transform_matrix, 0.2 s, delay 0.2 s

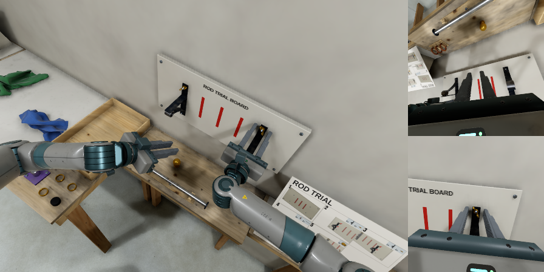R 777 -68 379, 100 6 1, 6 -100 -5, 44. L 586 156 286, 81 -25 -53, 30 96 0, 25. Base. Camera 231 -115 951, 56 25 -79, 56 -82 14
right matrix: -0.004 0.057 0.998 0.777 -0.048 -0.997 0.056 -0.068 0.999 -0.047 0.006 0.379; gripper: 0.044
left matrix: -0.509 0.296 0.808 0.586 0.157 0.955 -0.250 0.156 -0.846 -0.001 -0.533 0.286; gripper: 0.025
base: 0.000 0.000 0.000

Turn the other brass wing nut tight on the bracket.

right matrix: -0.003 0.058 0.998 0.777 0.006 -0.998 0.058 -0.068 1.000 0.007 0.002 0.380; gripper: 0.007
left matrix: -0.509 0.296 0.808 0.586 0.157 0.955 -0.251 0.156 -0.846 -0.001 -0.533 0.286
